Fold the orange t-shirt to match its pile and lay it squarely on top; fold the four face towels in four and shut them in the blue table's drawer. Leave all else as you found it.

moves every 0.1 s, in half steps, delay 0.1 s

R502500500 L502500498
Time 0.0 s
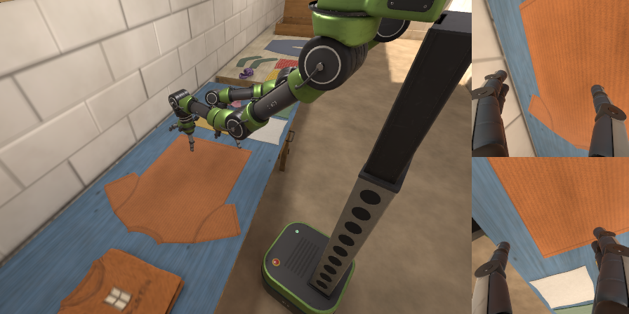C542 R490689498500600500423500564126t500425646i512574647m488574647e557608491 L433680493463588531568548444126t500575645i512426647m488426647e508617431

R498496512499506504500 L490494488504492501500
R489488533500514510500 L472484471510480502500
R482482552500524514500 L456476455516468501500
R478478561501528516500 L450472448518462501500
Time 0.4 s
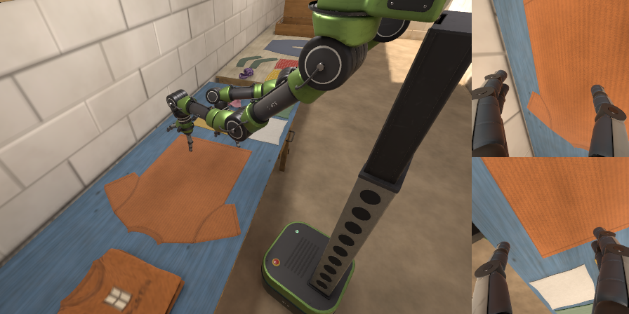C542 R488687503496600500427497569126t500425646i512574647m488574647e558609494 L428677489460586531572551453126t500575645i512426647m488426647e507618428

R480476562501528516500 L450472444518462501500
R484476564501528516500 L452470442518462501500
R486472565499528516500 L455468438518462501500
R488472565499528516500 L457468437518462501500
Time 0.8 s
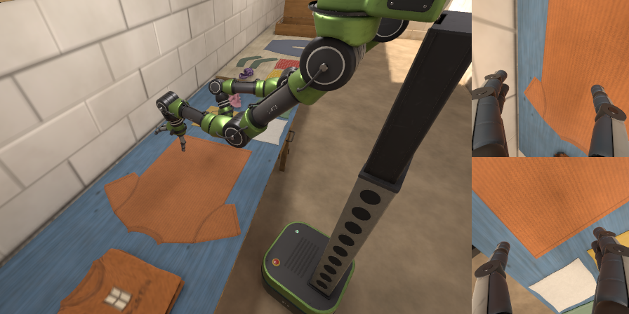C542 R484683514487599502441490580126t500425646i512574647m488574647e562611499 L419672479453583530581555477126t500575645i512426647m488426647e505620422

R489470567499528516500 L460468435518464501500
R492470566499528516500 L462468433518464499500
R495468568499526516500 L464466432518464499500
R498466566499526516500 L468468432518464499500
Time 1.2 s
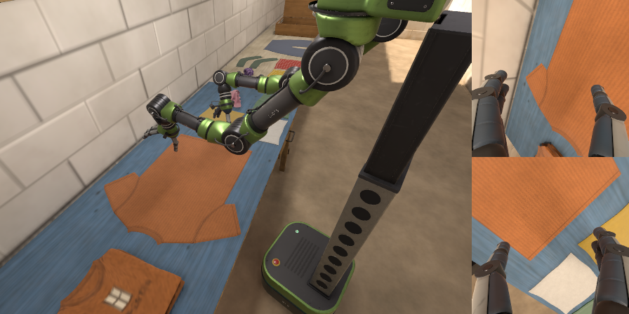C542 R482677526478597504456486589126t500425646i512574647m488574647e565613504 L412666468447580528583555501126t500575645i512426647m488426647e505622415

R500466567501526516500 L470468431518464499500
R502464565499528516500 L472466431520466499500
R506464568499528516500 L475464429520466499500
R508462566499528518500 L479466428518466499500
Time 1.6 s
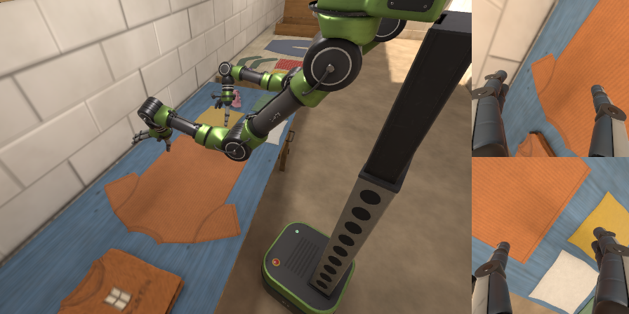C542 R481671538470595509473483595126t500425646i512574647m488574647e569614508 L407660456442577525581553525126t500575645i512426647m488426647e505624409

R510462566499526516500 L483466428518466499500
R512460565499526516500 L485464429518468499500
R514458565498526516500 L489464429520468499500
R518458564498526516500 L491464428521470497500
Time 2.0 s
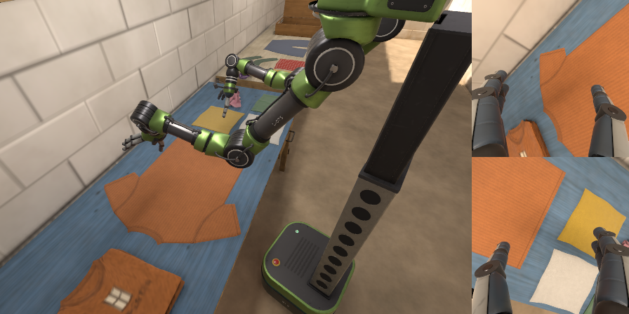C542 R483664549462592513490482598126t500425646i512574647m488574647e574616511 L403654444438575522575548546126t500575645i512426647m488426647e506626403

R520458564498526516500 L493464426521470497500
R523456562499526516500 L495464426519470497500
R525456561499526518500 L499464429519470497500
R529454559499524518500 L503464430519472497500
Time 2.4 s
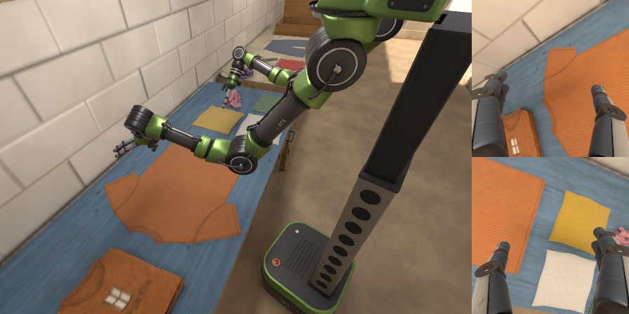C542 R486656561456588519507483598126t500425646i512574647m488574647e578618514 L402648431436574519565540564126t500575645i512426647m488426647e507627397

R529454557498524516500 L507464430521472497500
R531452558498524516500 L509464431520472499500
R534452556498524516500 L511464431520472499500
R536454554497524518500 L514464433521474497500
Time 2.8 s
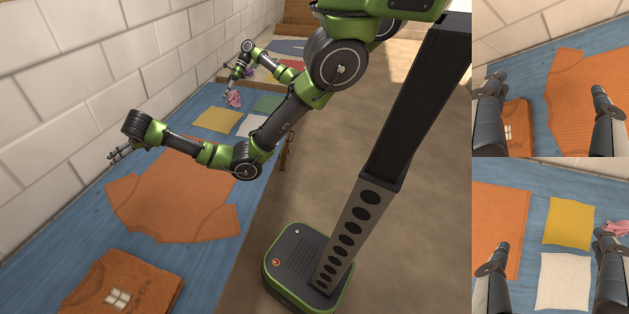C542 R491647571451584524523486596126t500425646i512574647m488574647e583620517 L403641419434573517554530579126t500575645i512426647m488426647e510629392

R538452553497522518500 L518462434521476497500
R541452551498522516500 L520462436521476497500
R543450547498522516500 L522464437519476497500
R545450546498522516500 L524464439521478497500
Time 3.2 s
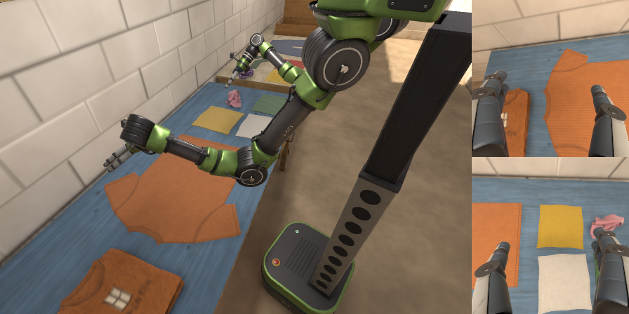C542 R497639580447579530537490592126t500425646i512574647m488574647e588621519 L406635408433572516542519589126t500575645i512426647m488426647e513631387

R548450544497522518500 L528464440521478497500
R548450542499520518500 L529464442521478497500
R548450540499520518500 L533464444519480497500
R551448538497520518500 L535462447518480499500
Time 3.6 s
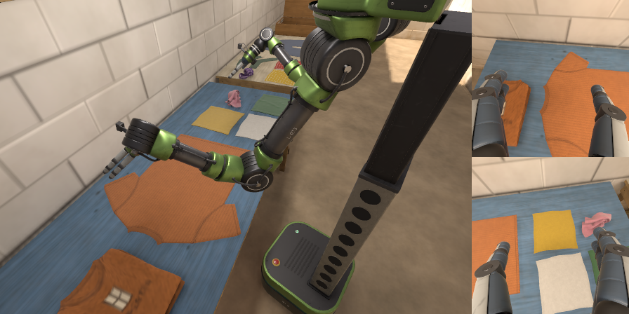C542 R505630588443574536549496587126t500425646i512574647m488574647e594623520 L410628398432571516530507595126t500575645i512426647m488426647e516632383

R540460529498516514500 L529470458516486499500
R526478516 L518484475
hold
L502500498500498500500
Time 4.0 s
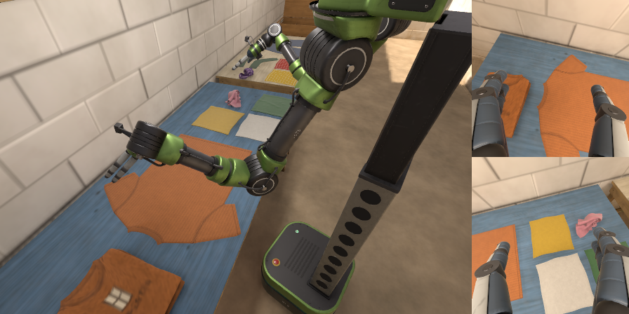C542 R510624592441571539555500583126t500425646i512574647m488574647e596624521 L414624392431571517524500597126t500575645i512426647m488426647e518633381

L500502500
R502500498
hold
hold
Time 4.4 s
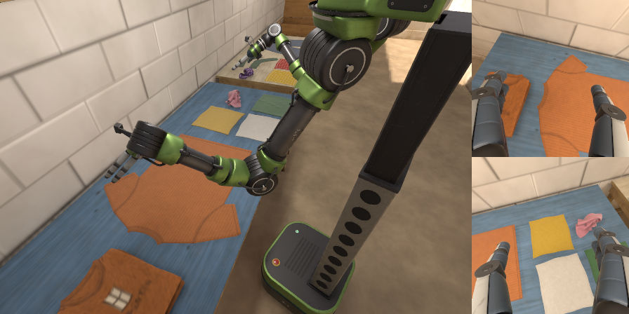C542 R510624592441571539555500583126t500425646i512574647m488574647e596624521 L414624392431571516523500597126t500575645i512426647m488426647e518633381

hold
R502502498 L505502497
hold
R505500497
hold
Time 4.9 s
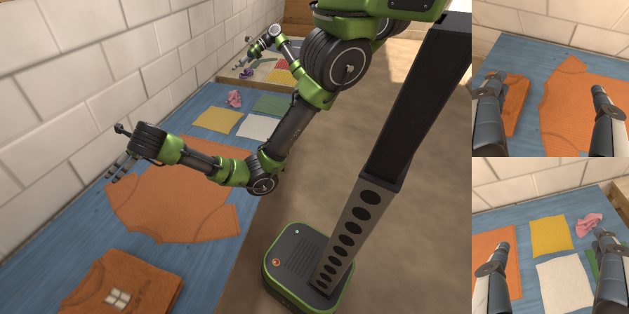C542 R510624591441571539555500583126t500425646i512574647m488574647e596624521 L414624392431571516523500597126t500575645i512426647m488426647e518633381

hold
hold
B500500502
B499502511
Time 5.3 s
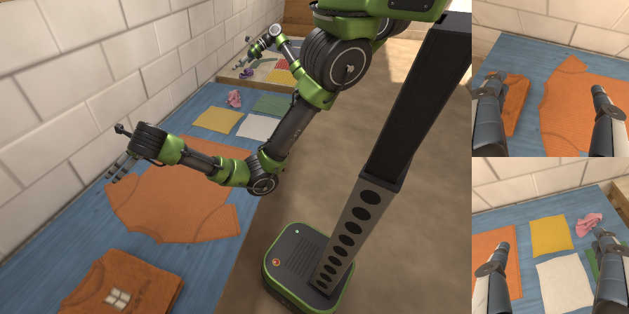C542 R510624591441571539555500584126t500425646i512574647m488574647e596624521 L414624392431571516523500597126t500575645i512426647m488426647e518633381

B499505528
R501500496 B498508545
B497510558
B496511564
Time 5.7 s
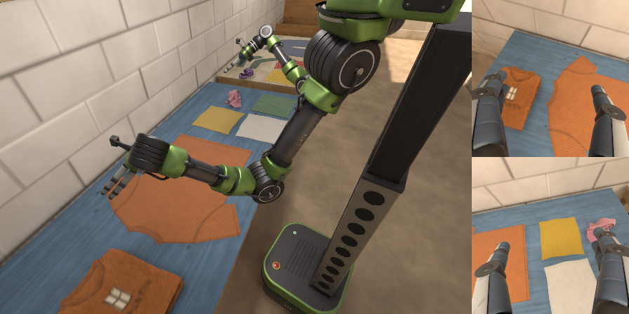C542 R490624576437571532545500589126t500425646i512574647m488574647e584624516 L418624367430571508512500599126t500575645i512426647m488426647e522633368

B496511565
B497510558
B498508545
B499505528
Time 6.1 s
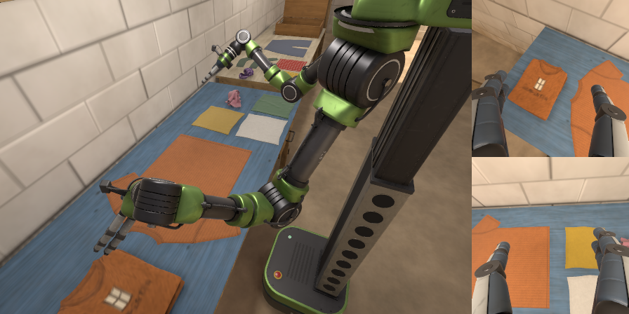C542 R464624550432571521530500596126t500425646i512574647m488574647e567624507 L428624332429571497495500600126t500575645i512426647m488426647e531633351

hold
hold
hold
hold
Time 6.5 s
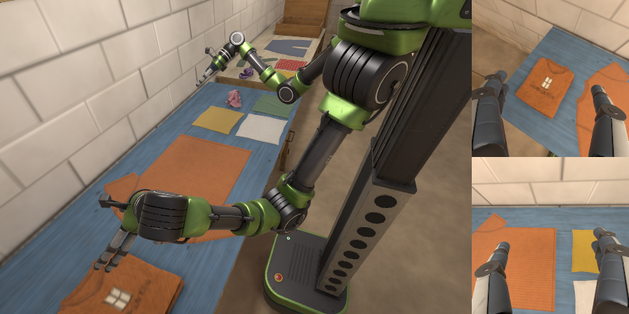C542 R462624547432571520528500596126t500425646i512574647m488574647e565624505 L429624328429571495493500600126t500575645i512426647m488426647e532633349

hold
hold
hold
hold
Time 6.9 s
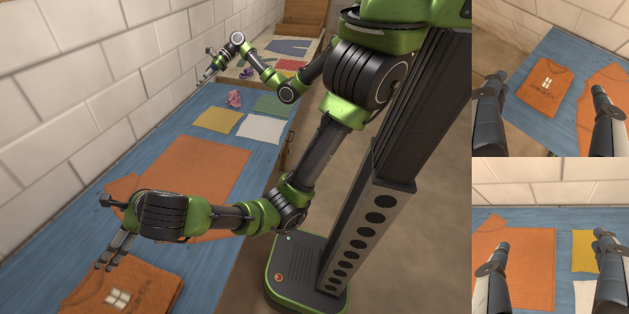C542 R462624547432571520528500596126t500425646i512574647m488574647e565624505 L429624328430571495493500600126t500575645i512426647m488426647e532633349

R515526492497500493500t500502500i500498500m500498500 L509526534503500492500t500497500i500503500m500503500
R527552484494502487500t500511500i500489500m500489500 L516554563508500485500t500489500i500511500m500511500
R536572477493502483500t500512500i500488500m500488500 L523576589511500480500t500488500i500512500m500512500
R540576476491504480500t500511499i500489499m500489499 L528578593511500480500t500489500i500511500m500511500
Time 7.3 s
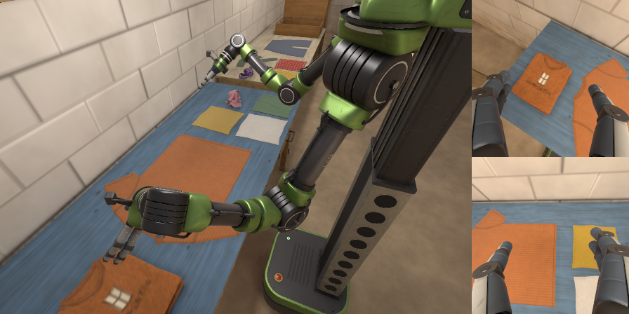C542 R465631545437575518528501596113t500434646i512564647m488564647e567626504 L431632337435576498493497600113t500566646i512436647m488436647e535635353

R542576474491502480500t500510499i500490499m500490499 L534576592509500479500t500489500i500511500m500511500
R544574475491502478500t500511500i500489500m500489500 L538574591509500479500t500489500i500511500m500511500
R545572473493502479500t500512500i500488500m500488500 L543574588508500477500t500489500i500511500m500511500
R545570473493504479500t500513500i500487500m500487500 L547572586508500477500t500489500i500511500m500511500
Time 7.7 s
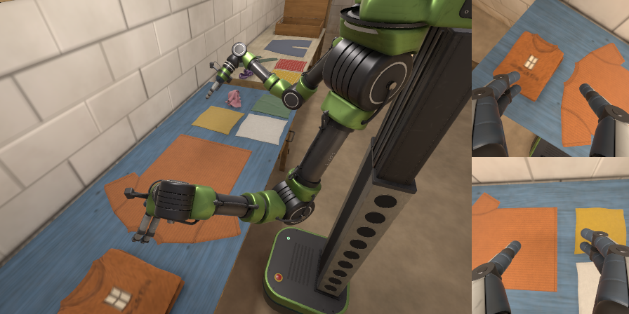C542 R472644540447583515530502595087t500447646i512551647m488551647e571630500 L437645353445583502492492599087t500553646i512449647m488449647e542638360

R547568471493504481500t500512500i500488500m500488500 L551572585506500477500t500489500i500511500m500511500
R549568471491504480500t500512500i500488500m500488500 L556570582505500479500t500489500i500511500m500511500
R549568471491502480500t500501500i500499500m500499500 L560568580505500479500t500489500i500512500m500512500
R549566471491502478500t500507499i500494499m500494499 L563566577505500479500t500497499i500503499m500503499
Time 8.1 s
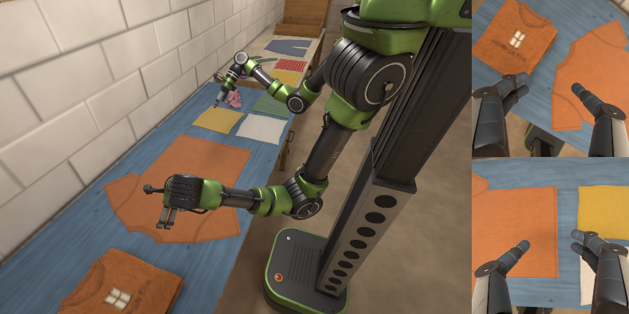C542 R480656535457589512532503595061t500460646i512538647m488538647e576633496 L446657367457590504491491599060t500539646i512462647m488462647e550641365

R551564470493502479500t500503500i500497500m500497500 L567562573503500478500t500488498i500509499m500509499
R554562468493502479500t500505500i500495500m500495500 L570562570502500476500t500497500i500502500m500502500
R556560468493502481500t500505500i500496500m500496500 L575560566501500478500t500490498i500509499m500509499
R556558468493502481500t500514498i500489499m500489499 L577558563501500478500t500502500i500500501m500500501
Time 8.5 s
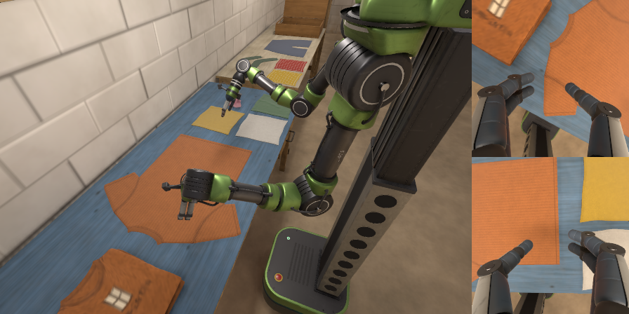C542 R489667530469595508534503594053t500465645i512534646m488534646e580635492 L458668380469595505489491599047t500532645i512468646m488468646e559642368

R558558469493502479500t500504500i500497500m500497500 L582556557499500478500i500499500m500499500
R558556467493504479500t500497501i500501501m500501501 L583554553499500478500t500504501
R560556467493504479500i500504501m500504501 L585552550497500479500
R560552467493504479500 L586552546497500479500
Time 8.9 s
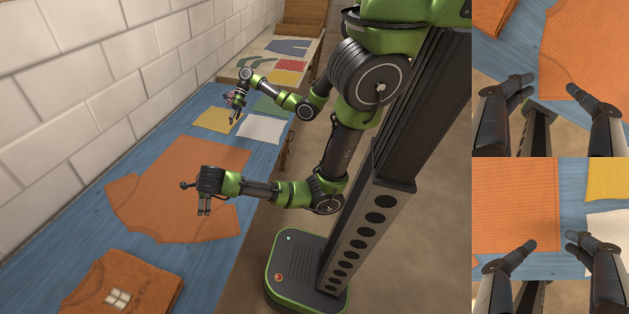C542 R499677524481598505536502593048t500467646i512532647m488532647e585638488 L472677390482598505488493599049t500534645i512467646m488467646e569642369

R562550467495502479500 L589550542497500479500
R562550465495502479500 L591546539497500479500
R562548465495502479500 L592544533495500481500
R560544467493502479500 L589540528495500481500
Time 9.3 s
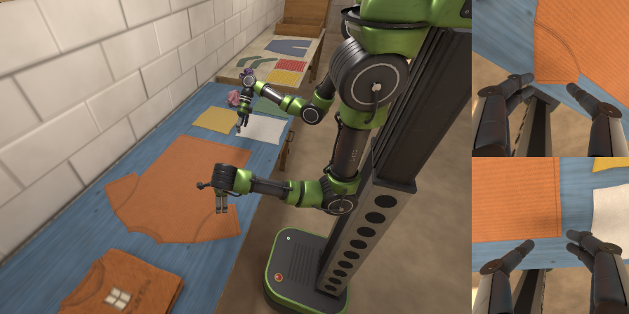C542 R510686519493600502538501593050t500466646i512533647m488533647e590640484 L488686397494600502487497599050t500534645i512467646m488467646e579641368

R542530478 L562528518496500487500
R522516487 L533516507
hold
hold
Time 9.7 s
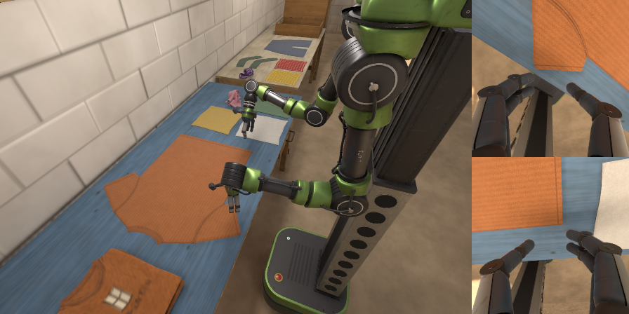C542 R516689516499600500538500592050t500466646i512533647m488533647e593640482 L496689399500600500487500599050t500534645i512467646m488467646e583641366

hold
hold
hold
R500502500
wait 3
L512508461500494500500
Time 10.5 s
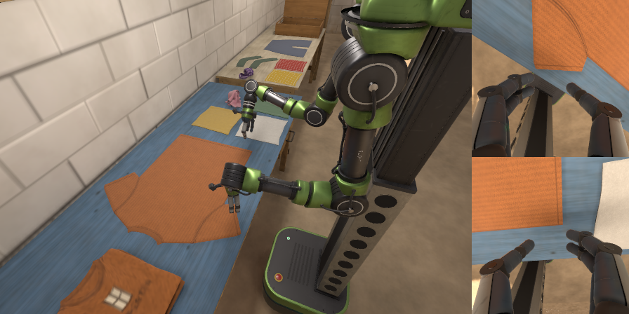C542 R515689516500600500538500592050t500466646i512533647m488533647e593640482 L496689399500600500487500599050t500534645i512467646m488467646e583641366

L524516425500486500500
L536520400502480500500
L542520399502480502500
L541518417502482502500
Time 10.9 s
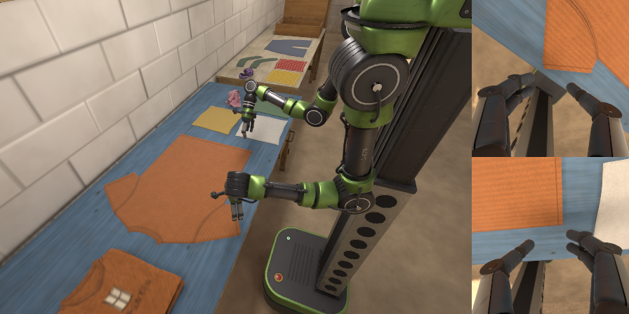C542 R515689516499600500538500592050t500466646i512533647m488533647e593640482 L500691387500600501479499598050t500534645i512467646m488467646e591639370

L530512448
R500502500
hold
hold
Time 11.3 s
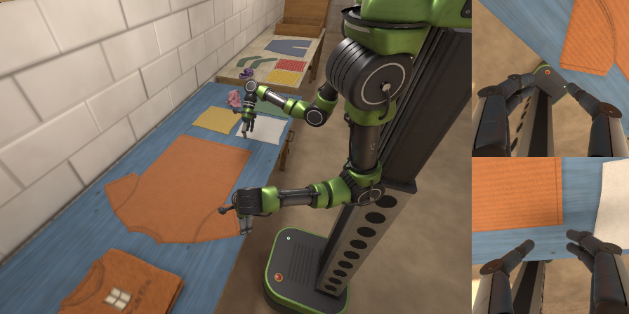C542 R516689516499600500538500592050t500466646i512533647m488533647e592640482 L505693378499600502473498596050t500534645i512467646m488467646e595637374

L500502498
hold
L499504494500498500500
L493520467504488501500
L484538435506478499500
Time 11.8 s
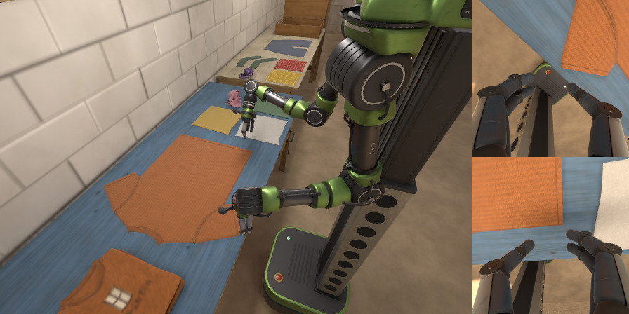C542 R515689516499600500538500592050t500466646i512533647m488533647e592640482 L504693378499600502472498596050t500534645i512467646m488467646e595638374

L482552410508470499500
L483556400510468500500
L492554397510468502500
L500552395510466504500
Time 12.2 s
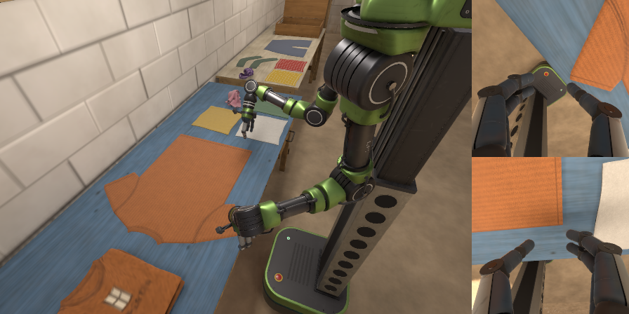C542 R515689516499600500538500592050t500466646i512533647m488533647e592640482 L501702363499600507457493590050t500534645i512467646m488467646e587639379

L508552396509466506500
L514550395507466505500
L522548396507466505500
L531546395507464507500
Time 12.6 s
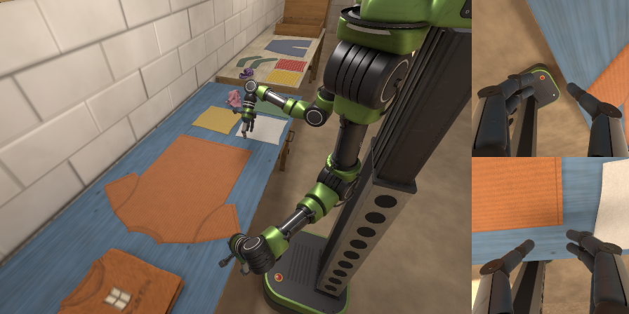C542 R515689516499600500538500592050t500466646i512533647m488533647e592640482 L502710345494599513440486579050t500534645i512467646m488467646e578641380

L540546399507464507500
L546544400507464509500
L554542403507464509500
L555538409504464511500
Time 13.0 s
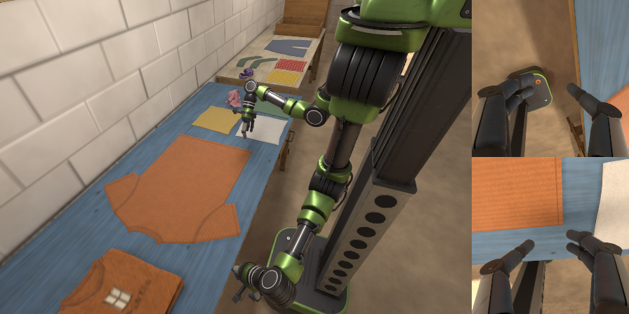C542 R515689516499600500538500592050t500466646i512533647m488533647e592640482 L509718328485598516425478563050t500534645i512467646m488467646e571642378

L542526438503474507500
hold
hold
hold
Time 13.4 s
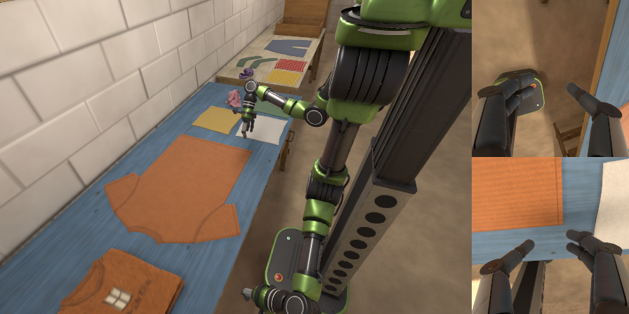C542 R515689516499600500538500592050t500466646i512533647m488533647e592640482 L515721318479596516418474551050t500534645i512467646m488467646e569642375

L500502500
R502502500 L495500503498502500500
R508500501500502500500 L468488523497512493500
R515500504 L438474547494524487500
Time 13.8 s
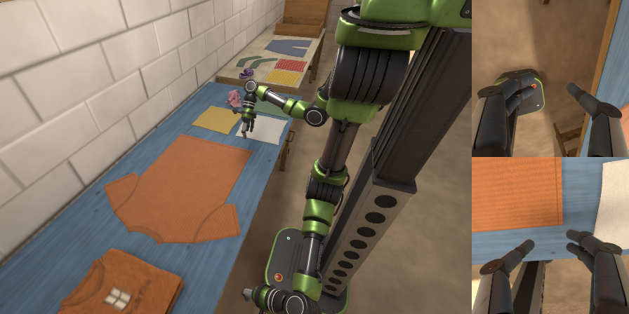C542 R515689516499600500538500592050t500466646i512533647m488533647e593640482 L514721318480597516418475552050t500534645i512467646m488467646e569642376

R521500507500504500500 L418462568491532482500
R521500509500504500500 L416458582488532484500
R521498507500504500500 L423458591490530486500
R521498507500504500500 L430458598489530490500
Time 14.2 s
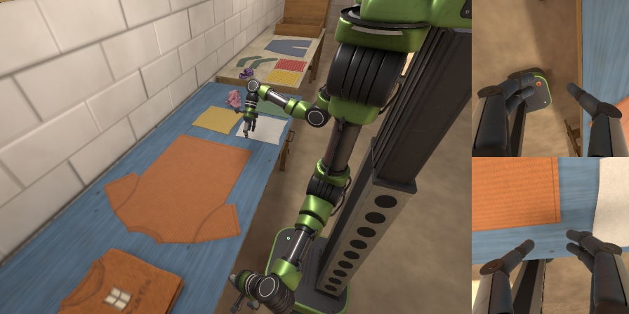C542 R519689517499600500540500592050t500466646i512533647m488533647e595641481 L501715329492599512427486567050t500534645i512467646m488467646e572642375

R523498506500504500500 L439458602491528493500
R523498508500504500500 L451456608491526494500
R521498505500504500500 L461458609492524497500
R521498505500504500500 L470458611492524499500
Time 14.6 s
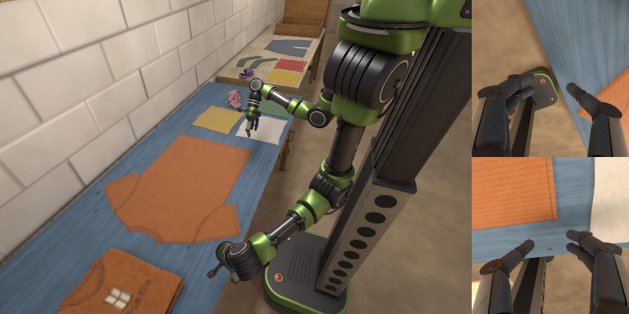C542 R522688518499600500542500591050t500466646i512533647m488533647e597641480 L491707347499600506438495579050t500534645i512467646m488467646e576641374

R521498505500504500500 L483462611494524499500
R521498505500504500500 L493462610494522501500
R521498505500504500500 L503464608496520501500
R521498505500504500500 L512466603498520502500
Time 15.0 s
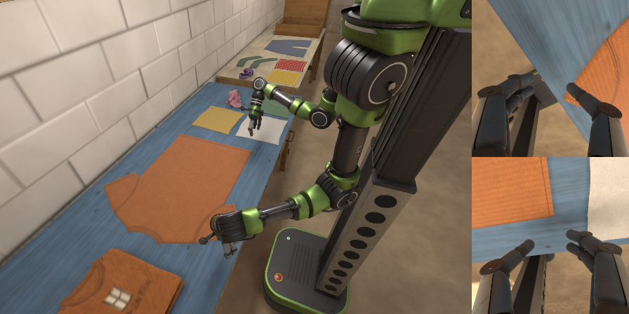C542 R526688519499600500544501590050t500466646i512533647m488533647e599641479 L487700366500600501450499586050t500534645i512467646m488467646e580641372

R521498505500504500500 L521468598498520502500
R522498503500504500500 L526470593500520502500
R522496503500504500500 L535472586500518502500
R522496503500504500500 L540474579500518502500
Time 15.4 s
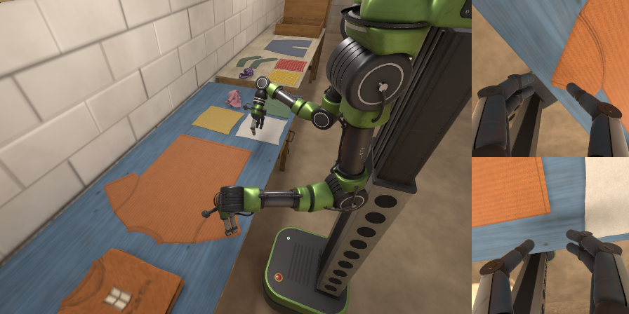C542 R529687520499600500547501588050t500466646i512533647m488533647e601642478 L491694383499600498461501592050t500534645i512467646m488467646e585640369

R522496503500504500500 L545476572502516502500
R520498503500504500500 L550478567502516500500
R520498503500504500500 L555478559502516500500
R520496503500506500500 L559480552502516500500
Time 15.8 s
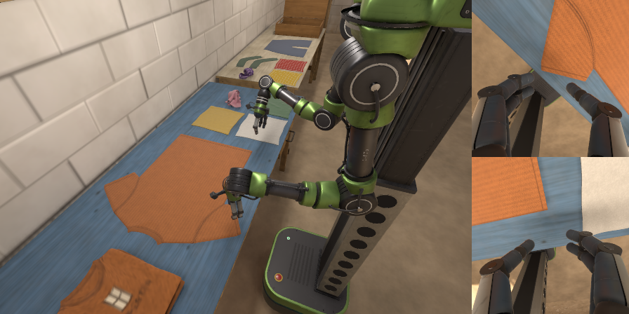C542 R533686521499600500549501587050t500466646i512533647m488533647e603642476 L499690396498600498470501595050t500534645i512467646m488467646e590639364

R522496501 L560482542502514500500
R522496501500504498500 L561486536502514498500
R520498501500504498500 L562486528502514498500
R520498501 L563488522502512498500
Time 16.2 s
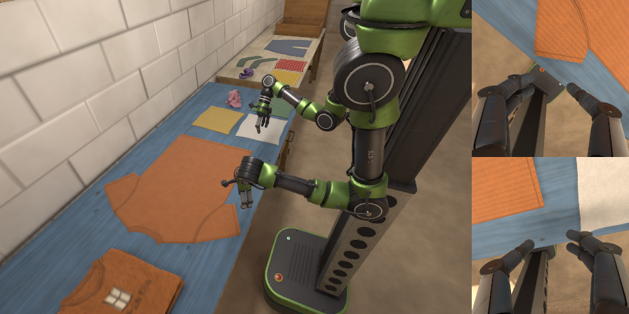C542 R536685521499600500551501586050t500466646i512533647m488533647e605642475 L509687403498600499478501598050t500534645i512467646m488467646e596637359

R520496501500504500500 L565490514501512496500
R520496501500504500500 L561490510501510496500
L544494505500508498500
hold
